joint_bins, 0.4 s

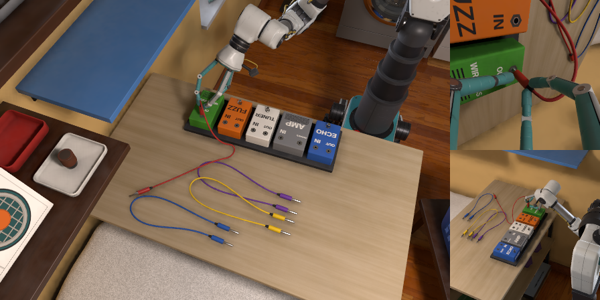R joints 1 29 17 120 15 -85 24, 531 -571 891, 59 -32 -74, 65 -35 68, 19, tips 0 -25 200, 9 8 201, -9 8 201. Torso joints 358. Base. Camera 1217 -200 1842, -49 -22 -84, -37 93 -2

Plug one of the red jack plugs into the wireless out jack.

124 125 128 125 125 135 127 12 128 128 128 129 129 128 127 129 128 128 128 128 128
